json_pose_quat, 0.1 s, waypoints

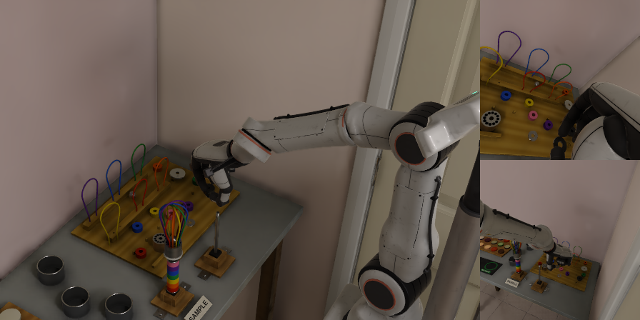R 562 -103 128, 1 -2 -100, 91 -42 1, 8, tips 24 45 155, 25 87 157, 9 62 99, -14 57 89, -30 56 80. Base. Camera -148 1135 1395, 36 -69 -63, -86 -50 6
{"arm": {"position": [0.562, -0.103, 0.128], "rotation": [0.009, 0.843, 0.538, -0.001], "gripper": 0.008, "thumb": [0.024, 0.045, 0.155], "index": [0.025, 0.087, 0.157], "middle": [0.009, 0.062, 0.099], "ring": [-0.014, 0.057, 0.089], "little": [-0.030, 0.056, 0.080]}, "base": [0.000, 0.000, 0.000]}

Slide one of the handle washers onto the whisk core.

{"arm": {"position": [0.545, -0.082, 0.147], "rotation": [0.001, 0.777, 0.629, -0.003], "gripper": 0.006, "thumb": [0.024, 0.046, 0.154], "index": [0.025, 0.086, 0.156], "ring": [-0.015, 0.058, 0.090], "little": [-0.030, 0.056, 0.081]}}
